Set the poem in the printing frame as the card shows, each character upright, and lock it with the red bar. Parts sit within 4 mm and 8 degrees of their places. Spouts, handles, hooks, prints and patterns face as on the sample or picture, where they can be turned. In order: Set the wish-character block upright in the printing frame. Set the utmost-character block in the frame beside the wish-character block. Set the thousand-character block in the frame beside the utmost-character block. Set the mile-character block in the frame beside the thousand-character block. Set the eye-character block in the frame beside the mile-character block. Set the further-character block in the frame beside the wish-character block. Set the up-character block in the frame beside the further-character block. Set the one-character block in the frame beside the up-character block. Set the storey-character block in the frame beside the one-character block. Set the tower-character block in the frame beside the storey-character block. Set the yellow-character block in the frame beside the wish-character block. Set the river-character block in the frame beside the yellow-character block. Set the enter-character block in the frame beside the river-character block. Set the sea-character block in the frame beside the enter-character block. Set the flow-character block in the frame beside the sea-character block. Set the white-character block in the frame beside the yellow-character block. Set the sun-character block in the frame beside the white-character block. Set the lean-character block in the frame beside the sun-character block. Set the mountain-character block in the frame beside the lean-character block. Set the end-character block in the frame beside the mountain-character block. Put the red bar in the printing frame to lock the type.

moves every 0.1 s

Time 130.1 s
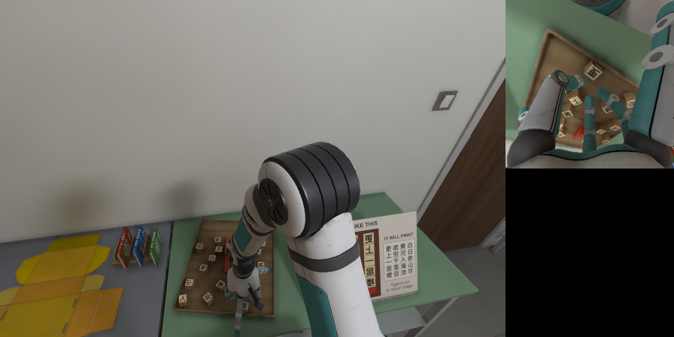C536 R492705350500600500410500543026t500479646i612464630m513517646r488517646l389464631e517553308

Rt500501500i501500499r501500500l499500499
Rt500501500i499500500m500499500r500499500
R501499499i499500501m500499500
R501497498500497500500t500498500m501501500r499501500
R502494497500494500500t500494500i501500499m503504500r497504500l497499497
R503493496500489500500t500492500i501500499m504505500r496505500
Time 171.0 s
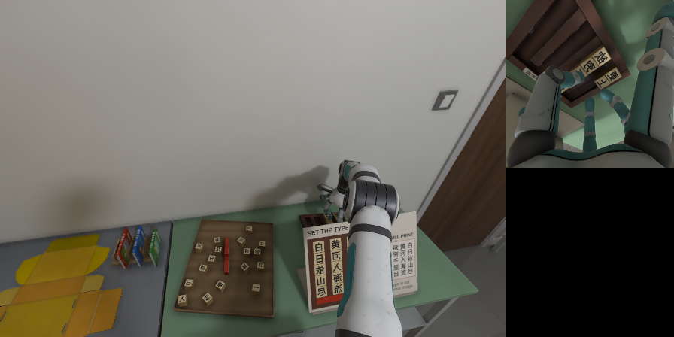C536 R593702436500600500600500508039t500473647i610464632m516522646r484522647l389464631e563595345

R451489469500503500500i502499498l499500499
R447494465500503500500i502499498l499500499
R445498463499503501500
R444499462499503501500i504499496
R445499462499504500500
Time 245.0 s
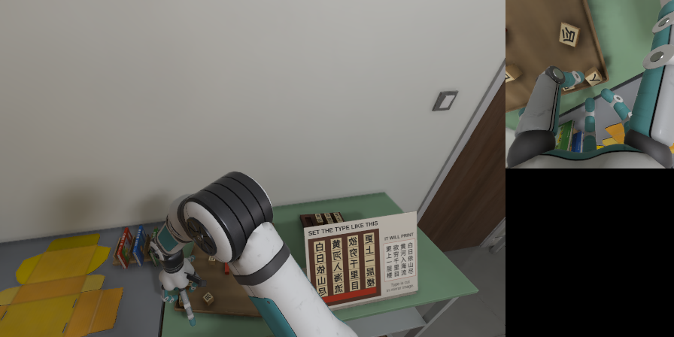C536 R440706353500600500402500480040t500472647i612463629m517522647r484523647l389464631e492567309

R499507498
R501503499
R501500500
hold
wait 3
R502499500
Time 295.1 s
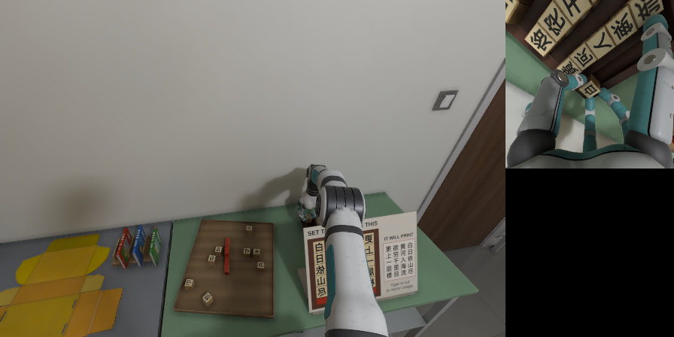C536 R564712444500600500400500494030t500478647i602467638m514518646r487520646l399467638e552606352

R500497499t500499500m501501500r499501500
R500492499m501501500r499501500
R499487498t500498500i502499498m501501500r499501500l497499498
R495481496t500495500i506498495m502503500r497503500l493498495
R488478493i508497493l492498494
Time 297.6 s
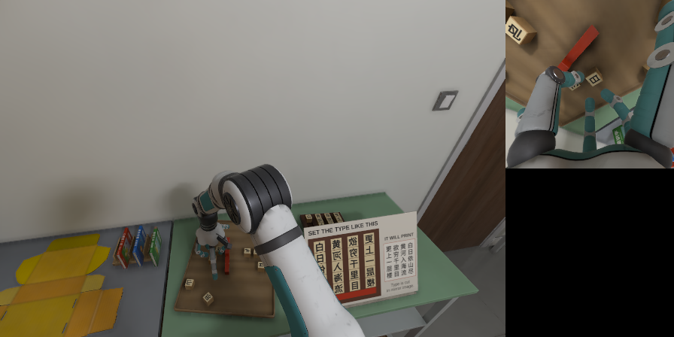C536 R461706392500600500401500510039t500472647i612464629m516523646r484522646l387464629e502576328

R499507498
R501503499
R501500500
hold
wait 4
R502499500
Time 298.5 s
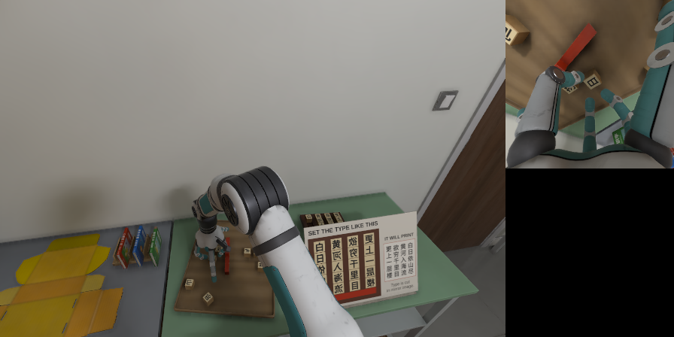C536 R460709392500600500401500510039t500472647i612464629m516523646r484522646l387464629e501577328

hold
hold
hold
R500501498
R498504497
R498508496
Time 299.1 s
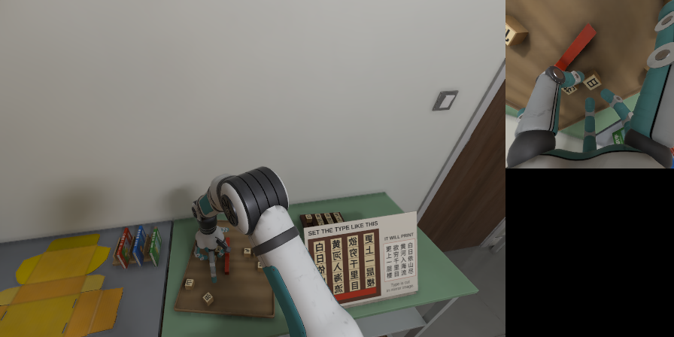C536 R460710392500600500401500510039t500472647i612464629m516523646r484522646l387464629e501578329

R499510497
R500510498
R500508499t500503499m499499500
R500505499t500506499m497496500r502497500
R501502499t500505500
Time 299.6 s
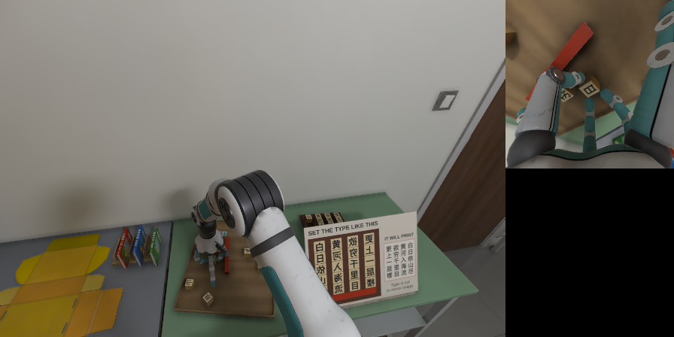C536 R459715391500600500401500510036t500475646i612464629m515522647r484522646l387464629e499580330

Rt500504500m497496500r502497500
Rt500503500m498496500r502497500
Rr502497500
Rt500501500i500500501m500500499r499500500l501500501
Ri499500501m500500499r499501500l502501502
Ri498501502
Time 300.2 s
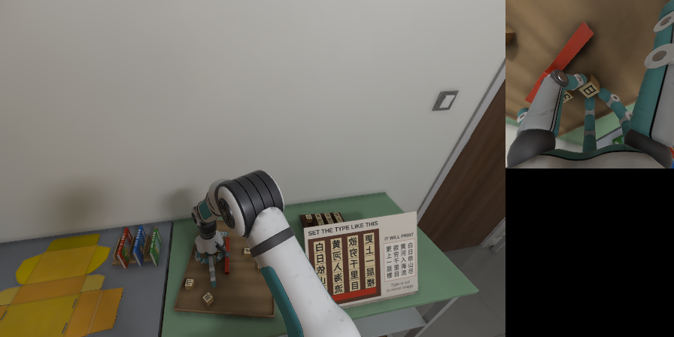C536 R459715391500600500401500510029t500478647i613463629m513518647r486519647l388464630e499580330

Ri497501503l501500501
Rm499499500r501499500l501500501
Rt500502499m499498499r501498499
Rt500503498i497501502m498497499r502497499l502501502
Rt500504498i497501502l502501502
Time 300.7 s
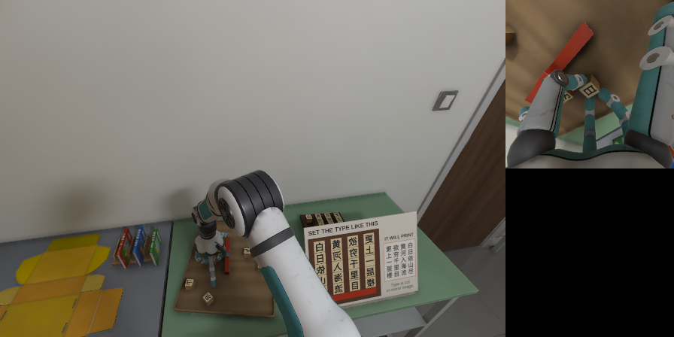C536 R459715391500600500401500510029t500479647i610464632m513518646r486519646l389464631e499580330

R501496499i496501503l503501502
R501493499t500503499i495501504
R501488500l502500501
R501484500i496501503l505501503
R501481500
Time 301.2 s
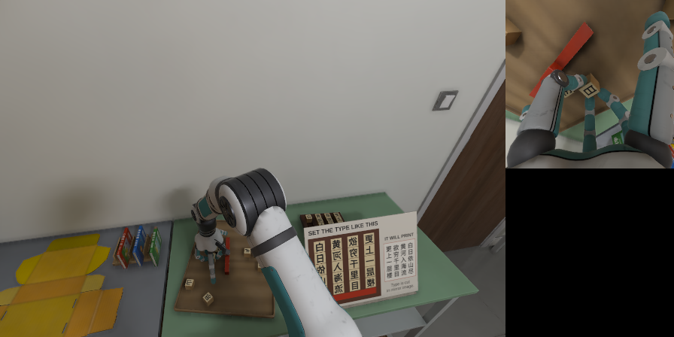C536 R459711391500600500401500510028t500479646i603466637m513518646r486519646l394465635e500578328

R501482499
R501486499
R501492499
R501496499
hold
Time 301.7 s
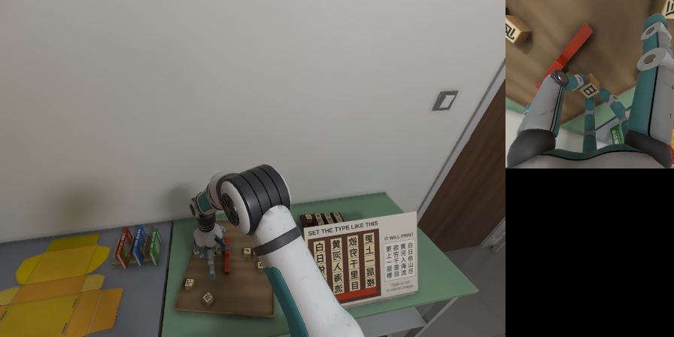C536 R459705391500600500401500510028t500479646i602466638m513518646r486519646l398466637e501575327

R501498499
hold
hold
R503498500
R506496501
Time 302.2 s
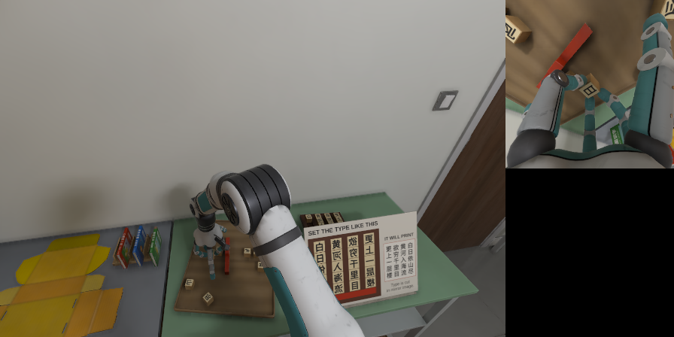C536 R459705391500600500401500510028t500479646i602466638m513518646r486519646l398466637e502575327

R514490505
R523485509500499500500
R536483514500498500500
R546484519500498500500
R556489522500498500500
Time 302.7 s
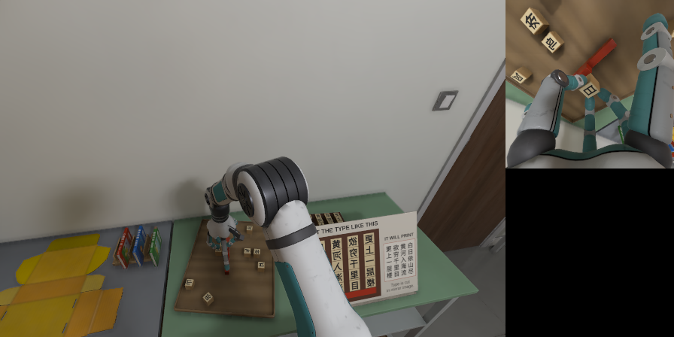C536 R471699396500600500400500508028t500479646i602466638m513518646r486519646l398466637e510570327

R561493525500497500500
R563497526500497499500
R563498526500498499500
R563499525500498500500
R563499525501497500500
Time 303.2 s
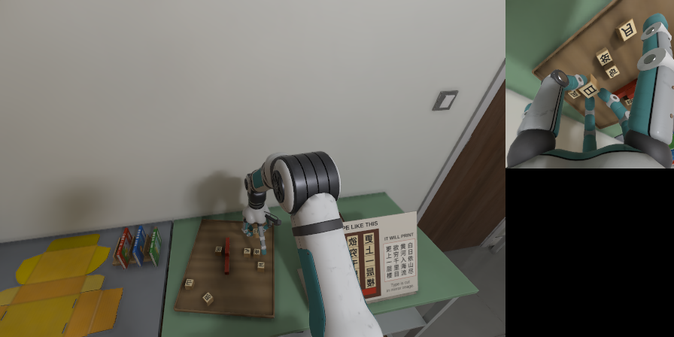C536 R503697410500600499400500504028t500479646i602466638m513518646r486519646l398466637e525571333

R563499526501497499500
R563499526500497499500
R563499526
R562499525501498500500m500497499l501501501
R561501524501497500500
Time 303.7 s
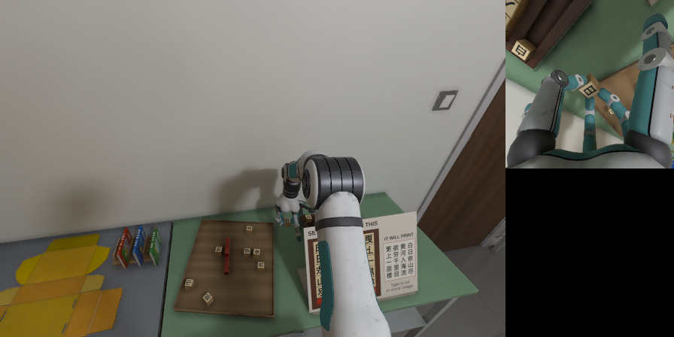C536 R539697425500600499400500499028t500479646i602466638m513518646r486519646l398467637e540578340

R558503524501497499500
R550506520500498499500
R540509516
R528513511501499500500
R517515506
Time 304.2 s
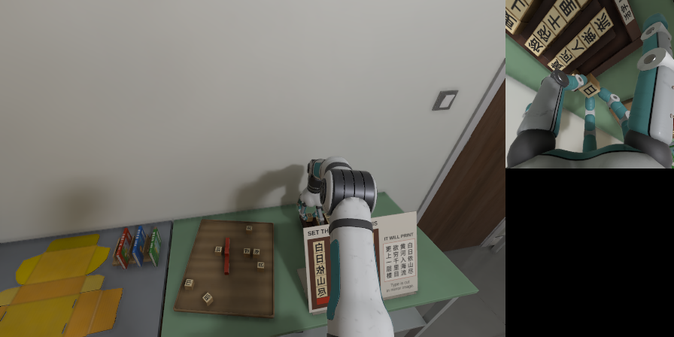C536 R562700435500600499400500495028t500479646i602466638m513517646r487519646l399467638e551590346

R507514502
R502513500
R500511500
R500508499
R500504499
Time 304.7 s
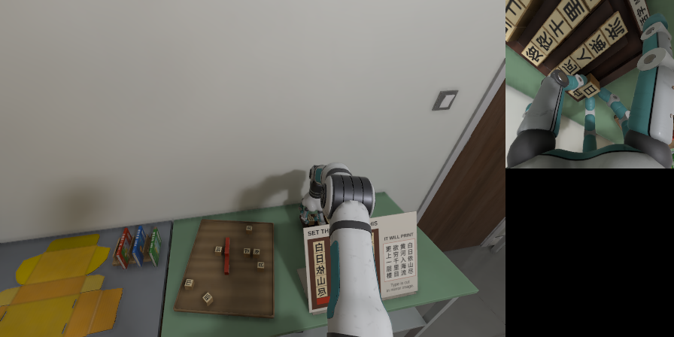C536 R565708436500600500400500495028t500479646i602466638m513517646r487519646l399467638e552595348

hold
Rm498498499r500498499
hold
hold
hold
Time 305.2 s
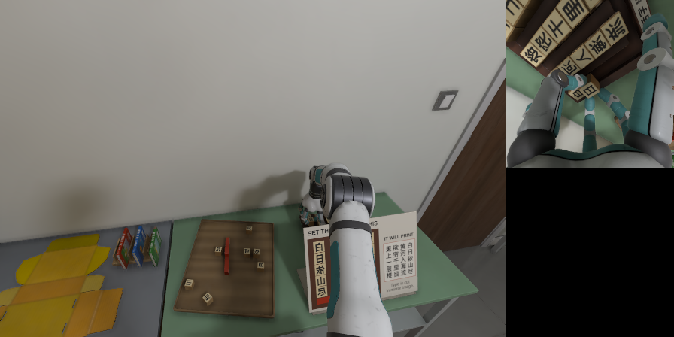C536 R565709436500600500400500495028t500479646i602466638m513518646r486519646l399467638e552595348

hold
R499499499
hold
R499499499
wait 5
R500500498
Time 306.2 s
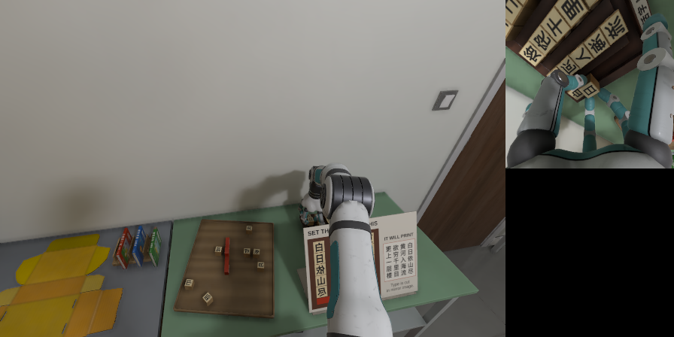C536 R565709436500600500400500495028t500479646i602466638m513518646r486519646l399467638e552595348

hold
R500501498
hold
R500502499
R500503499
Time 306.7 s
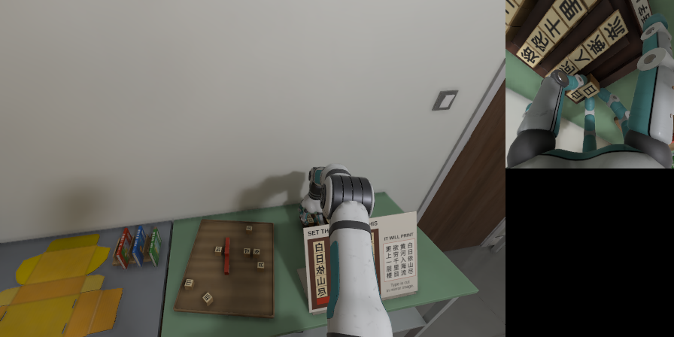C536 R565710436500600500400500495028t500479646i602466638m512518646r486519646l399467638e552595349

R500505499
R500505500
R500505501t500504498m501498500r501499500
R499503501
R499501501
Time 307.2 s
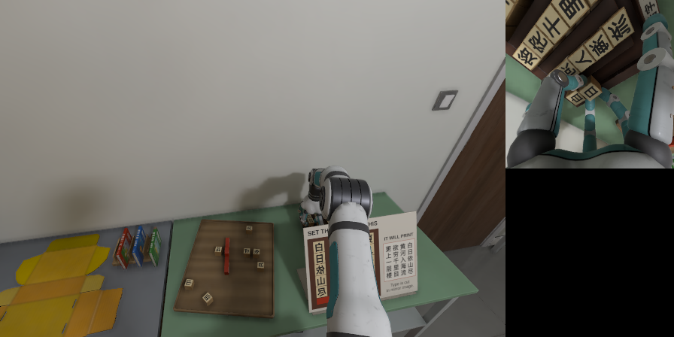C536 R565712437500600500400500495027t500479646i602466638m513517647r487519646l399467638e552598349

hold
Rm498498499r500499500
R499499500
hold
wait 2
R500498499
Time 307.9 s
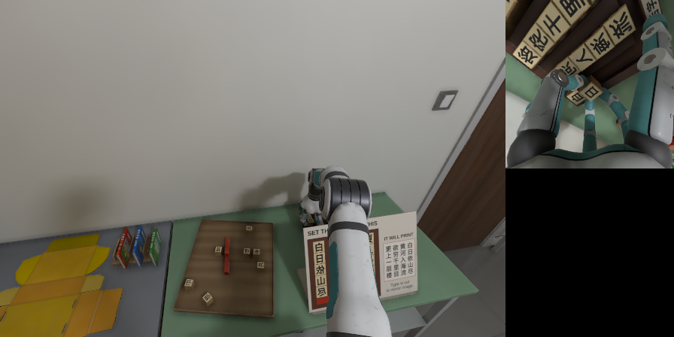C536 R565712437500600500400500495027t500479646i602466638m513517647r487519646l399467638e552598350

R500495499
R500491499
R500488499
R500487499
R500489499
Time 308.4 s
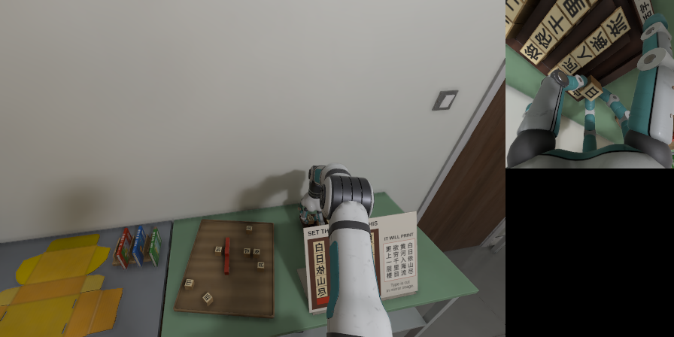C536 R565709437500600500400500495027t500480646i602466638m513518647r487519647l399467638e552595348

R500492499
R500494499
hold
hold
hold
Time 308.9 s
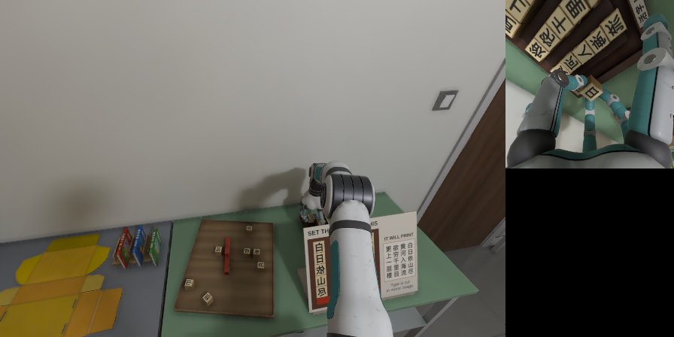C536 R565706437500600500400500495027t500480646i602466638m513518647r487519647l399467638e552594348

R501497499
R500495499
R498489499500501500500
R495485499500502500500
R487482498500506500500
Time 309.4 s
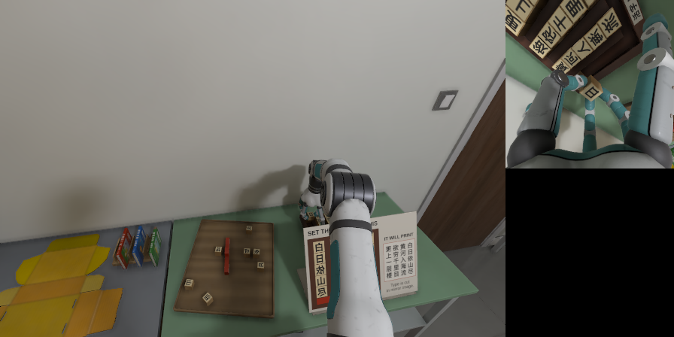C536 R564702437500600500400500496027t500480646i602466638m513518647r487519647l399467638e551592347

R477483498500511500500
R463487497500517500500
R452493496500522500500
R443499495500525500500
R440503495500528500500
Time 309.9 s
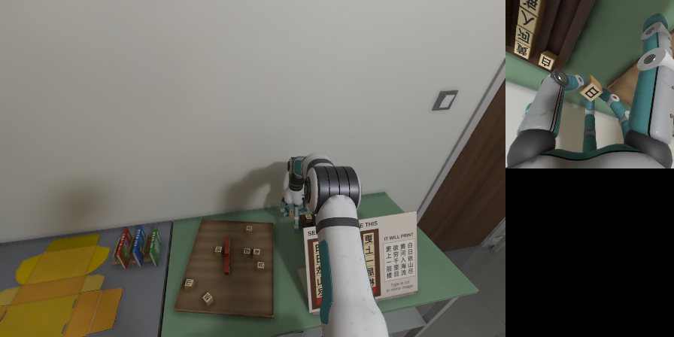C536 R540698435501600500406500534027t500480646i602466638m513518647r487519647l399467638e541586345

R442510496500527501500t500502499m498498498r501498499
R447517496500525501500
R459521496500519501500
R471519497500514500500
R484513498500508500500
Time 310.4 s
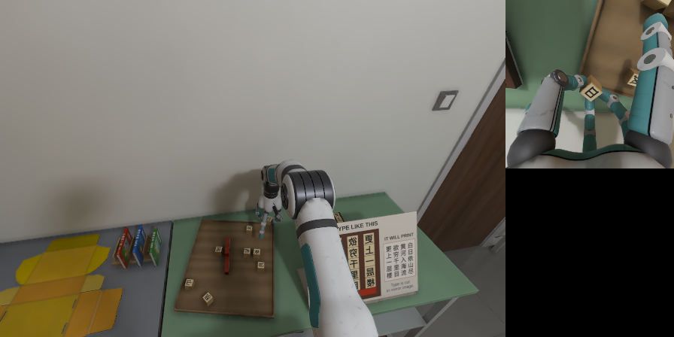C536 R517707434501600500424501565027t500480646i602466638m512518646r487518646l399467638e529591347

R493507499500504501500
R499506499
R501509499
R501513499
R500515499
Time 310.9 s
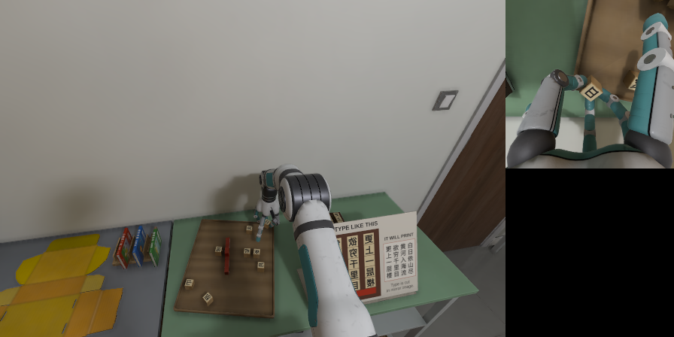C536 R516712434500600500426500567027t500480646i602466638m512518646r487518646l399467638e528594348

R501513499
R501509499
R501506499
R500503500
hold
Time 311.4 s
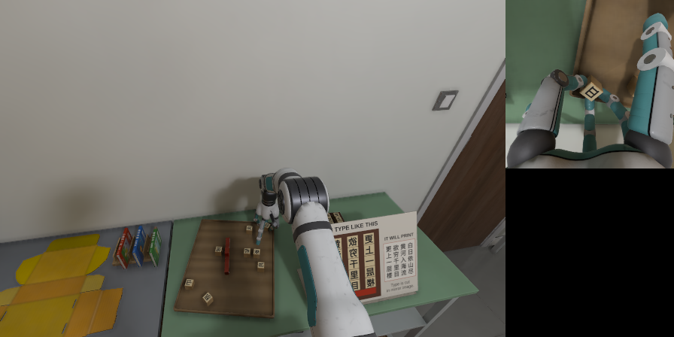C536 R516717434500600500426500567027t500480646i602466638m512518646r487518646l399467638e528597349

hold
R501499499
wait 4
R502499499
hold
hold
hold
Rt500501500m500499500r501500500
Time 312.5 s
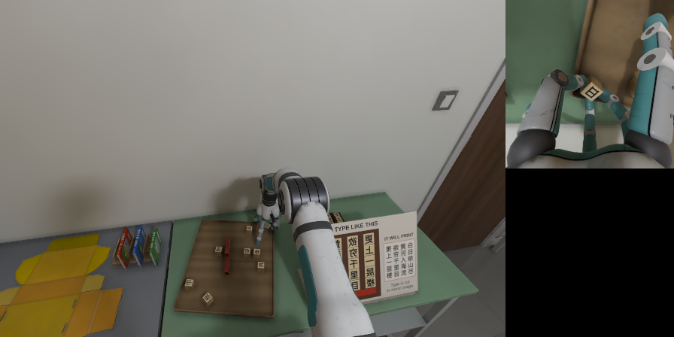C536 R516717434500600500426500567026t500480646i602466638m512518646r487518646l399467638e528597349

Rt500501500m500499500r501500500
R500498500t500499500m500501500r500501500
R500497499m500501500r499501500
R501492499t500498500m501501500
R501484499m501501500r498502500
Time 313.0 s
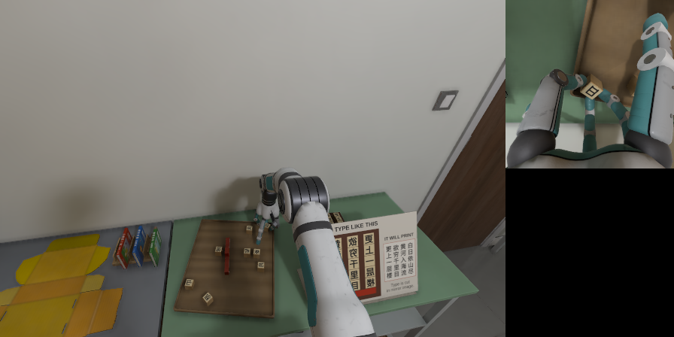C536 R516716434500600500425500567029t500478646i602466638m513519646r487518646l399467638e528597349

R501468500t500495500i502499498m503503500r497503500l497499498
R501456499t500495500i506498495l493498495
R501461499500497500500i508498493m502503500r498503500l492497494
R502476499500494500500i508498494l493497494
R502493500500492500500m501501500l495498496
